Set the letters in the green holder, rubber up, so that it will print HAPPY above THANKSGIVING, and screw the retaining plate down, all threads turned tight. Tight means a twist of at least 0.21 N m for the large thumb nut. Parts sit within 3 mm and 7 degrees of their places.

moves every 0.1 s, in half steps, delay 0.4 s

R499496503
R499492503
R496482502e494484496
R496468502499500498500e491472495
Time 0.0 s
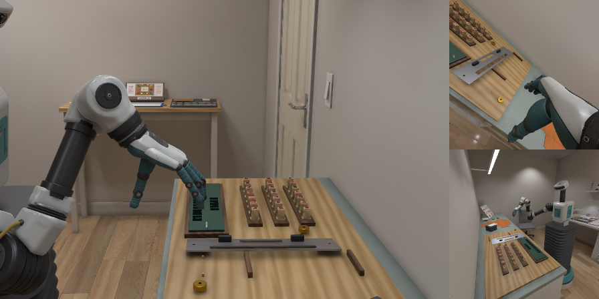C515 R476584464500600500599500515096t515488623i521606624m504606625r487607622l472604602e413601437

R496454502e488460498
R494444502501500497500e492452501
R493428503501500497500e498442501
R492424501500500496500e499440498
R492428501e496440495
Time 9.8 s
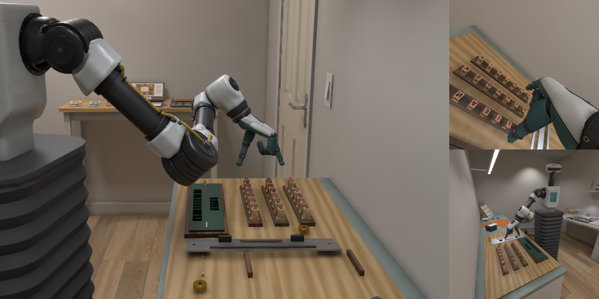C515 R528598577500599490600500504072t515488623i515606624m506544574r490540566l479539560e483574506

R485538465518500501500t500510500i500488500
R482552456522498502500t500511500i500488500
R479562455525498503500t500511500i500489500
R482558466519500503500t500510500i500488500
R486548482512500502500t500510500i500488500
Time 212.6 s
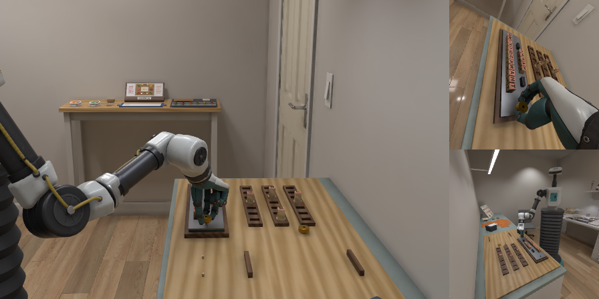C515 R491623539500600500546500589020t515528624i524562626m506564625r490543556l478542551e424589464

R498502501
R498504501t502512497i499492498m500495498
R498506501t502511498i499493498m501496499
Rt502512497m500495498
Rt501515496i499492497
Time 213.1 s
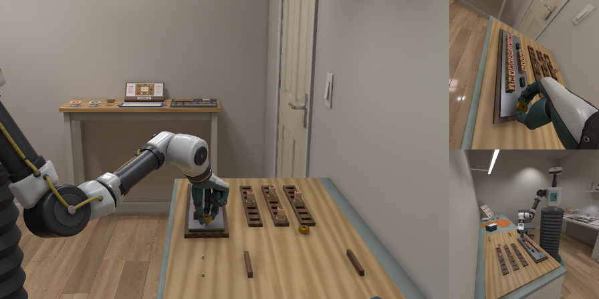C515 R492623540500600500546500589020t514528624i524562626m506564625r490543556l478542551e424589464

Rm500495498
hold
Rt502515496
Ri498493498
R500500500
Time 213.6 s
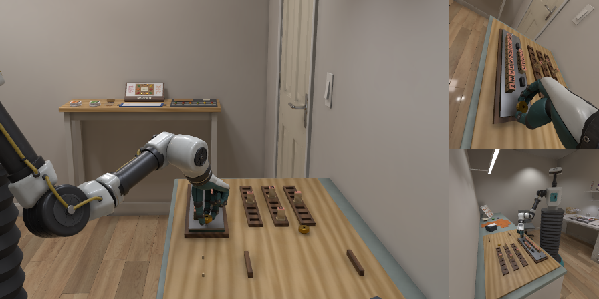C515 R492623540500600501546499589020t515527624i524561625m506563625r490543556l478542551e424589465

R500498500
R499500498
R497500497
R495500498
R493500499
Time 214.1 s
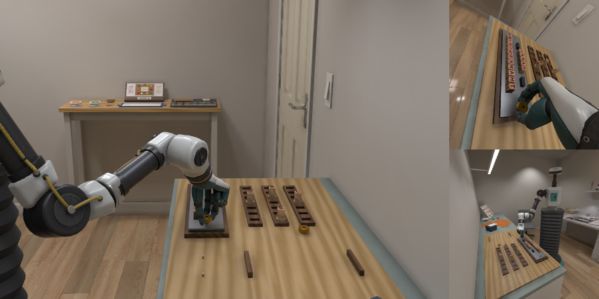C515 R492623540500600500546500589020t515527624i524561625m506563625r490543556l478542551e424589465

R492500501
hold
R495500504
R498500505
R500500504
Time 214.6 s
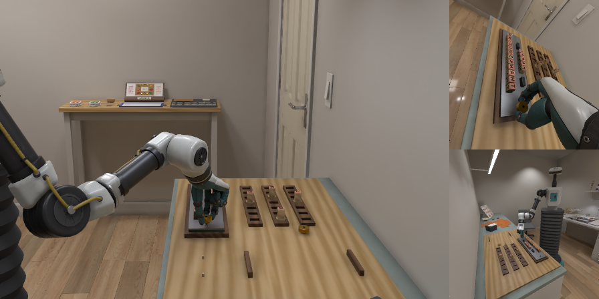C515 R491623539500600500546499589020t515528624i524562625m506564625r490543556l478542551e424589464

R503500501
hold
R501496497
R497496497
R495498498
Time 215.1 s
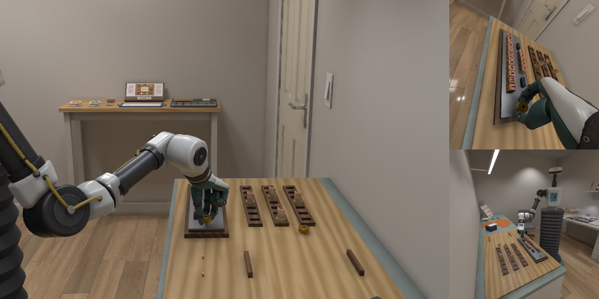C515 R491623540500600500546500589020t515528624i524562625m506564625r490543556l478542551e424589465

R496500500
R496500500
R497500499
hold
hold
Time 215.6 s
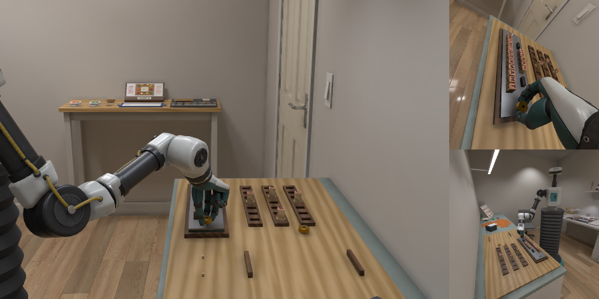C515 R492624540500600500546500589020t515528624i524562626m506564625r490543556l478542551e424589465

hold
R497498499500522500500
R497502497500544500500
R497502497500558500500
R497500497499560498500t502514496i498490497
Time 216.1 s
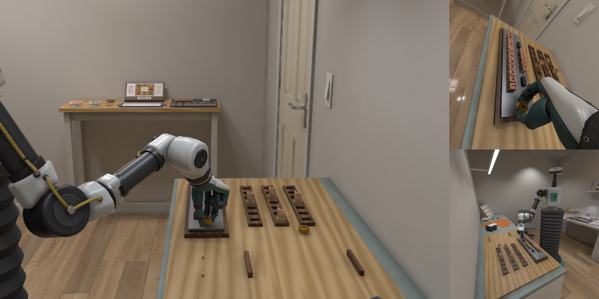C515 R492624540500600500546500589020t515528624i524562626m506564625r490543556l478542551e424589465

R497500499497560499500
R497500499498558501500
R497500499498558501500
R497500497500554500500t502510498i499492498m500495499
R497500497499538498500t500503499i500497499m500498499
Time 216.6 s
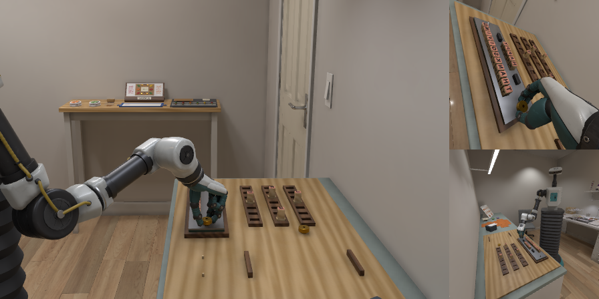C515 R492625540500600501579499562020t515529624i524563626m506565625r490543556l478542551e415592471

Rt500499500i500501500m500501500
R497500497498504501500t499497500i499503500m500503500
Rt500495500i499505500m500505500
Rt500492500i499510499m500509500r500498503l501498502
Rt500495500i500510499m500506500r500499503l500499503
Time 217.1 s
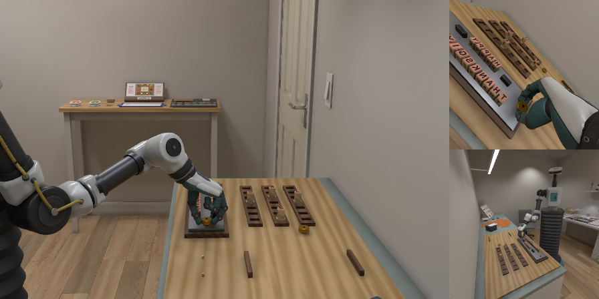C515 R492625540501600501595499530021t516528624i524563626m507565625r490543556l478542551e411593478

Ri500505499r500498506l501498506
Ri501500500r500499503
R498500501i500498500m500499500l500500503
R500504500r500500502l500500502
R499506498
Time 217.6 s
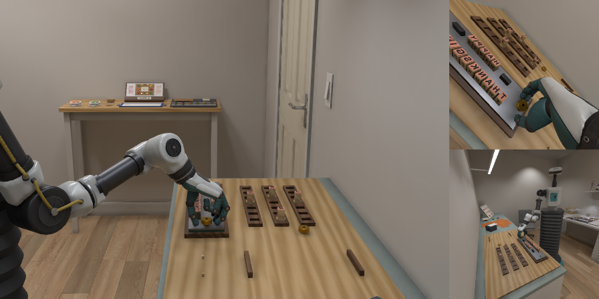C515 R492625539500600500595500530039t515521624i523575625m507574625r490542559l478540554e410593479

Rr500500502
Rr500500502l501500501
Rr500500502
hold
Rt499500500m499501500r500499501
hold
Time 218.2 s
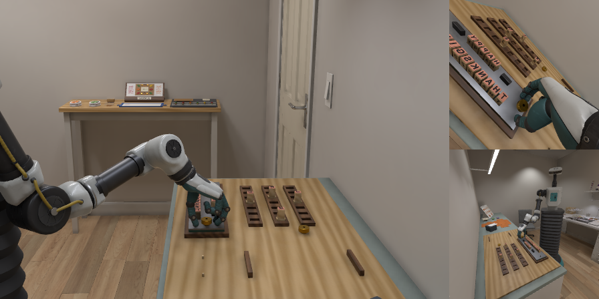C515 R492626539500600500595500530038t516520624i524574625m507573625r490541564l479539559e410593479

R501498497
R506490493
R516486491
R527486491t500503500i500499500m501499500
R522492500t501507499i500497500m501497499r500501498l500500498
R504494514t500500501i500500501m501500500r500500501l500500501
R488496529t501500500i500501500m500501500r500500501l500500501
R488496538
